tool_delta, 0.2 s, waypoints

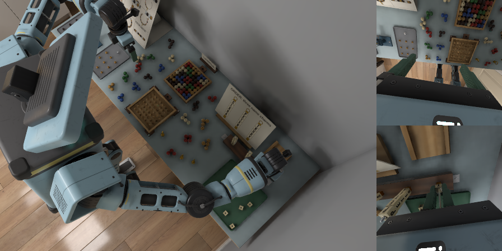R 272 1256 231, 0 100 0, 71 0 -71, 15. L -277 1018 685, 0 100 0, 58 0 -82, 110. Base. Camera 1310, -3 94 33, 100 3 0

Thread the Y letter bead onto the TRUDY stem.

R500500504499500500485 L500500500 B500500500
